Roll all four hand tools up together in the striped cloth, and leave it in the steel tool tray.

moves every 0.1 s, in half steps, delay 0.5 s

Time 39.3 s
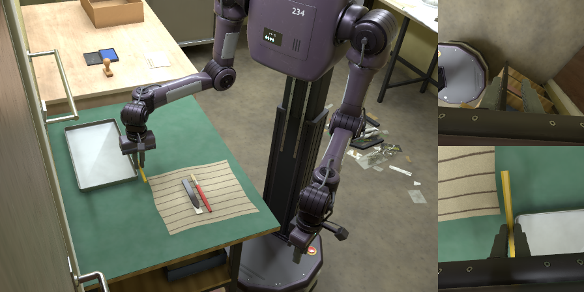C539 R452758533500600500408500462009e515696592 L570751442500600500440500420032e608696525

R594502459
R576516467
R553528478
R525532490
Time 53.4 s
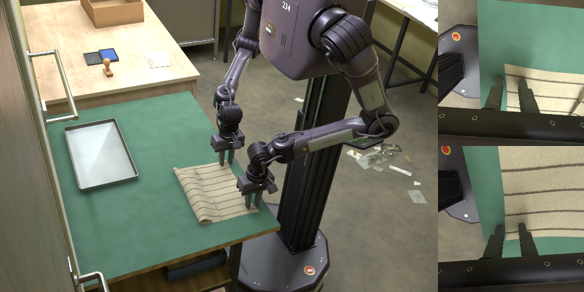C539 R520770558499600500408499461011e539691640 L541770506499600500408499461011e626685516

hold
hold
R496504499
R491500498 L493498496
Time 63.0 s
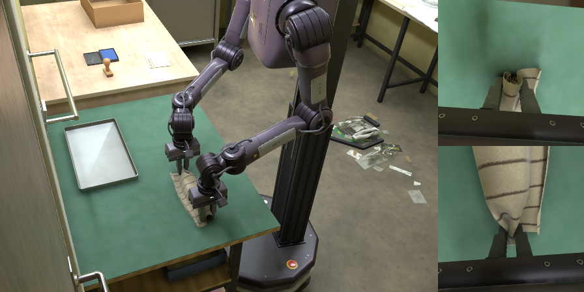C539 R483770543500600500408500461012e520692620 L505770491500600500408500461025e584694531

R503498503500500500490
hold
L501500501
R500500503
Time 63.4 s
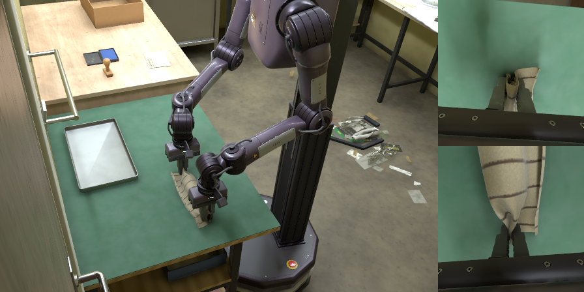C539 R482770543500600500408500461006e520692619 L505770491500600500408500461015e584694531

hold
hold
hold
hold
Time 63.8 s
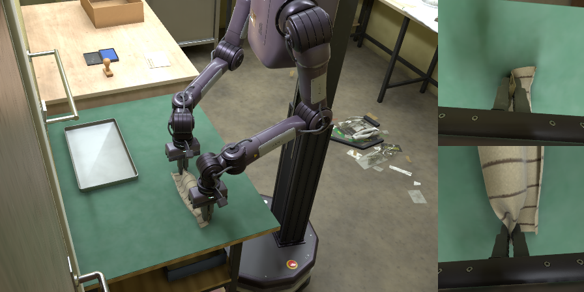C539 R483770543500600500408500461006e520693619 L505770491500600501408500461006e584694531

hold
hold
hold
hold
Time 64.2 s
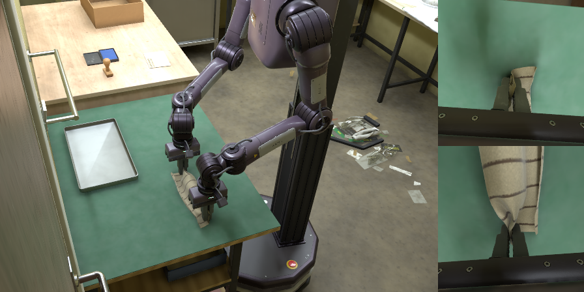C539 R483770543500600500408500461005e520692619 L505770491500600501408500461006e584694531

hold
hold
hold
hold
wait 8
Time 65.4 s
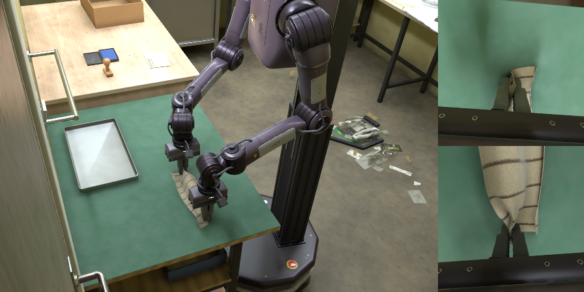C539 R483770543500600500408500461005e520692619 L505770491500600501408500461006e584694531

hold
hold
hold
hold
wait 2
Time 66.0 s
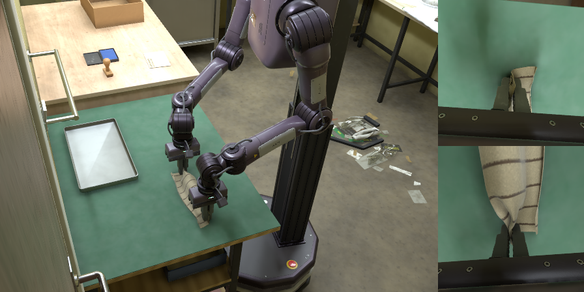C539 R483770543500600500408500461005e520692619 L505770491500600501408500461006e584694531

Le502500486
R497486506 L497486506
R491456510 L489458512
R482436516 L481436518
R478432521 L478432521
R472442528 L472440528
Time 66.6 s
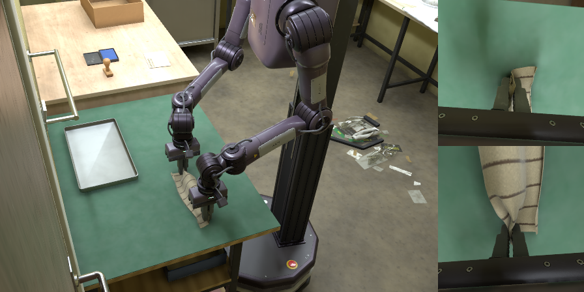C539 R483770543500600500408500461005e520692619 L505770491500600500408500461006e584694530

R458456537 L458454537
R445470548 L444470546
R433484558 L432484557
R425494564 L426494566
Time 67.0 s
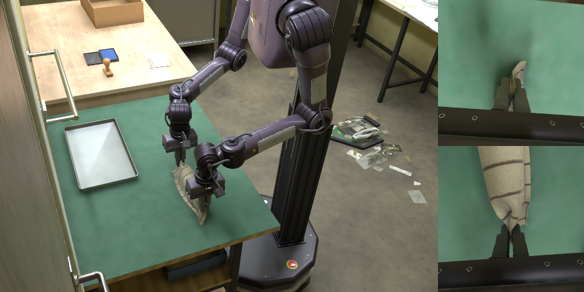C539 R479758546500600500408500461005e525693620 L502758494500600500408500461005e583694532

R422496567 L425496567
R425494567 L426494566499498501495
R425494567 L425494567
R426494566 L424494566
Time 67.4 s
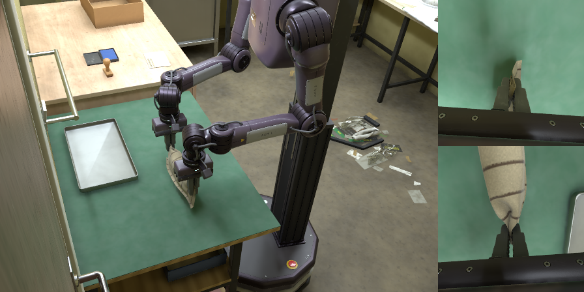C539 R467751557501600500408500461005e525693619 L489751504500600500408500461005e576695528

R425494564 L424494566
R424494566500500503500 L424494566
R425494567 L425494564
R426496566 L428494564
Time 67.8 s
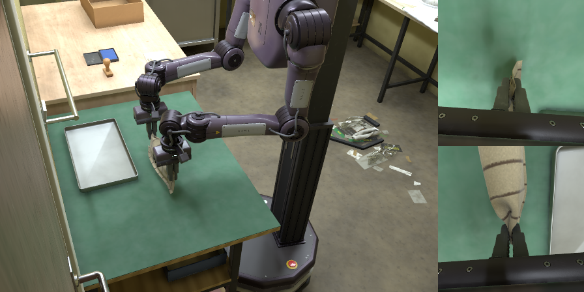C539 R452751569501600500408501461005e520692620 L474751517500600499408500461005e567696524

R426498560 L428498561
R433506544499500504500 L433508544499500504500
R445522512495500514500 L444524514495500514500
R456536489491500522500 L453536489493500523500
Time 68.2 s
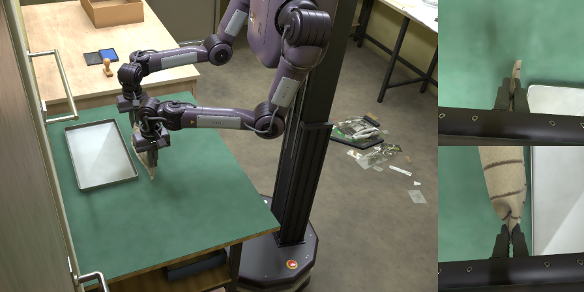C539 R434750584500600500408500461005e510689623 L456750531500600499408500460004e549694524

R458540481490500526500 L458542478491500527500
R456540476489500530500 L456544476490500529500
R454544477489500530500 L454544477488500527500
R457542479488500527500 L458540478490500526500
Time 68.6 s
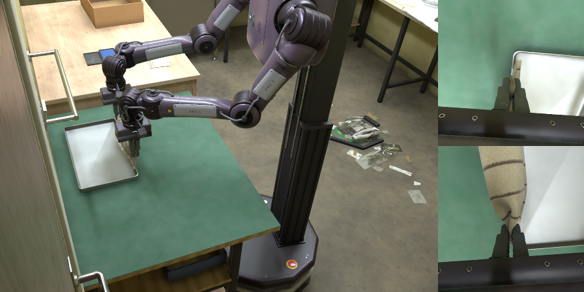C539 R416753595496600498408496461005e496682630 L439753543496600497408495461004e530687527

R465532482490500523500 L465534482491500524500
R480522487494500516500 L480522487492500517500
R495508493498500509500 L494508495
R504500496
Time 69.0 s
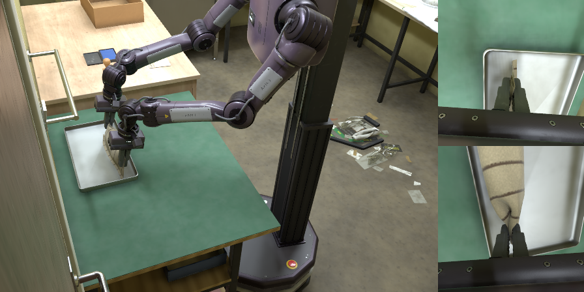C539 R406763590476597490411474462005e494680634 L428763538477597489411474462004e527685524

hold
hold
hold
hold
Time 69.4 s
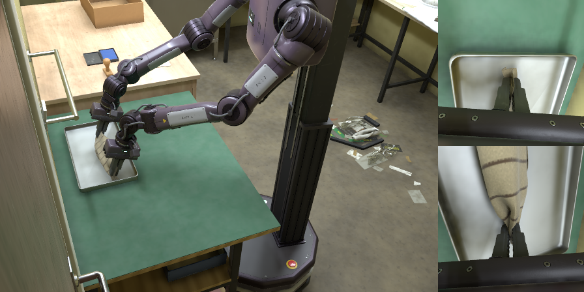C539 R400768588465593485415462464005e493679632 L423768536465592484415462463004e524683523

R503496500
hold
hold
hold
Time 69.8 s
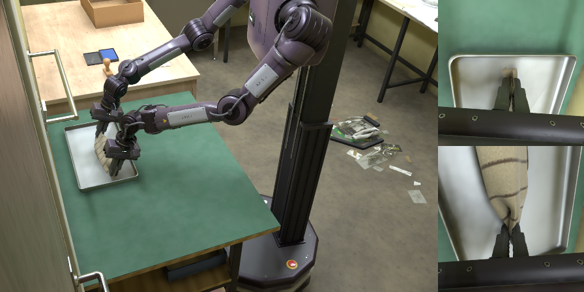C539 R400768588465592485415462464005e493679632 L423768536465592484415462463004e524683524

R504498498500500500527 L503500497501500501528
hold
hold
hold
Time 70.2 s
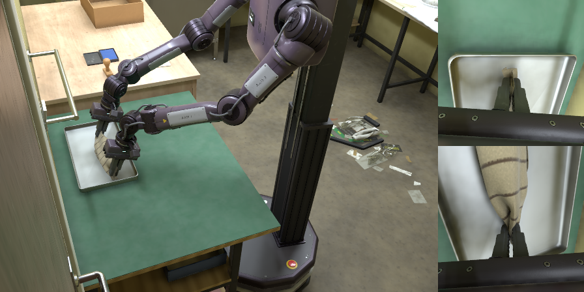C539 R400768588465593485415462464005e493679632 L423768536465593484415462463004e524683523

hold
L506502500
hold
hold
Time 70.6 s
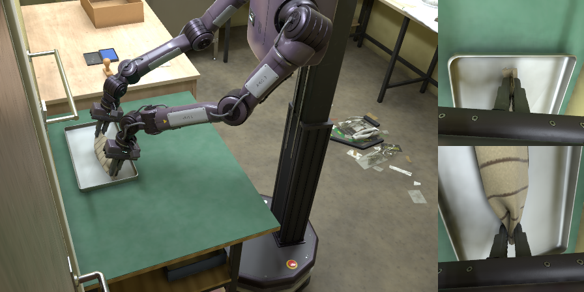C539 R399768588465592485415462464016e492679632 L423768535465592485415462463004e524684523

L508508500
R517488508 L517488499
R528460517500498497500 L530460500
R532440527 L541440500
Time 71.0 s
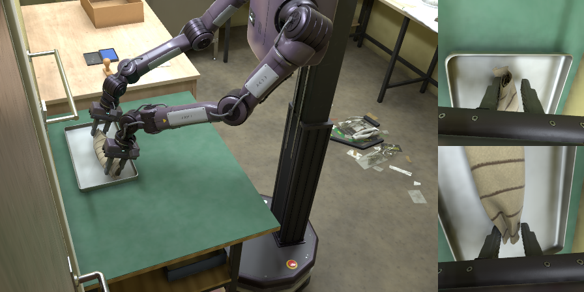C539 R399767588464592485415461464031e492679632 L422767535464592485416461463031e524683523

R538442538 L555442499
R548456555 L573456494
R555470570 L589470489
R563478576 L600478488
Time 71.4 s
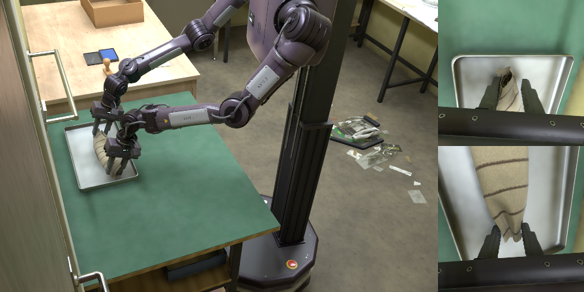C539 R401763590465593485415462463032e496682637 L425763535465593485415462463032e529686521

R564478578 L601478490
R546484556 L572484493
R518492522 L530494497
R500500503 L503500497
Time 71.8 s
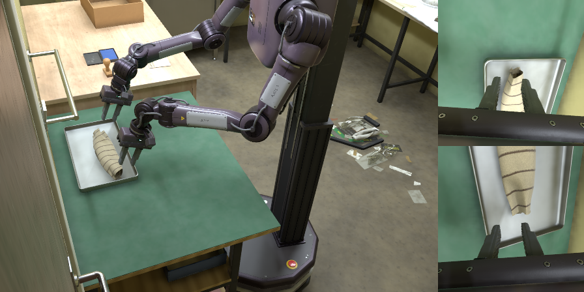C539 R412754601465592485415462463032e507687650 L440753534465592485415462463032e545692512

hold
hold
R506496500
hold
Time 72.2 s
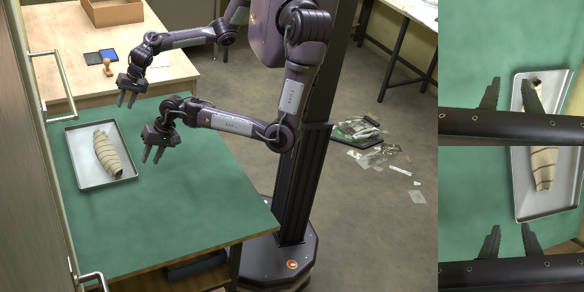C539 R421750613465592485415462463032e517688658 L456750533464592485415461463032e558694505

L504496498
hold
hold
L503500500
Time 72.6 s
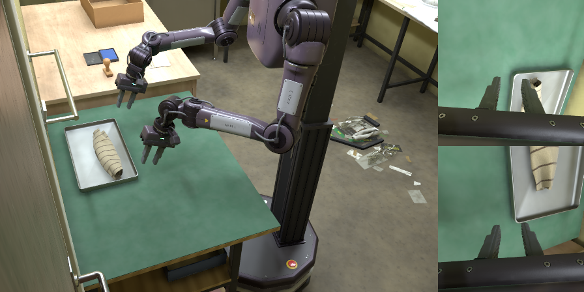C539 R420750613465593485415462463032e517688658 L455750533465592485415462463032e557694505

hold
hold
hold
hold
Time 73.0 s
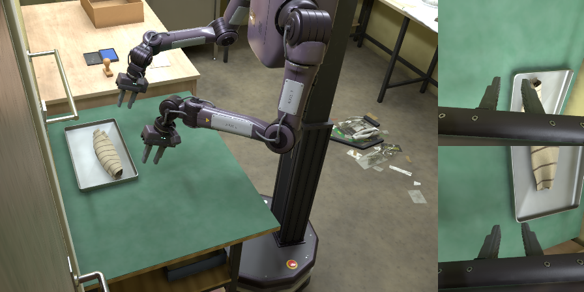C539 R421750613465593485415462463032e517688658 L455750533465592485415462463032e558694505

hold
hold
hold
hold
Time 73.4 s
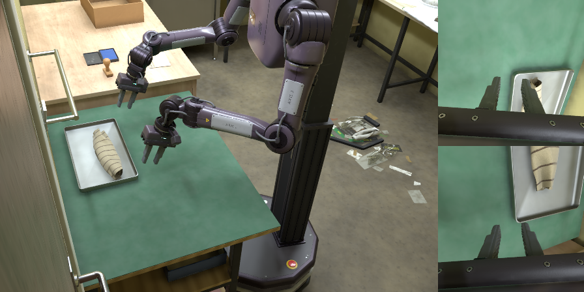C539 R421750613465593485415462463032e517688658 L455750533465592485415462463032e558694505

hold
hold
hold
hold
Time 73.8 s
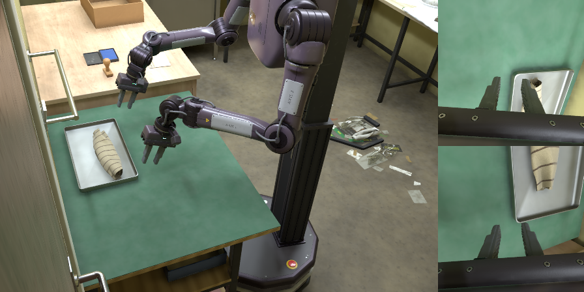C539 R421750613465593485415462463032e517688658 L455750533465592485415462463032e558694505

hold
hold
hold
hold
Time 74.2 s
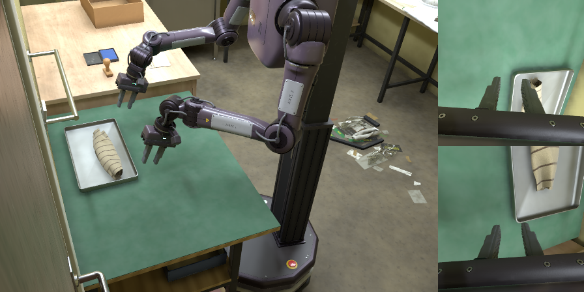C539 R421750613465593485415462463032e517688658 L455750533465592485415462463032e558694505

done
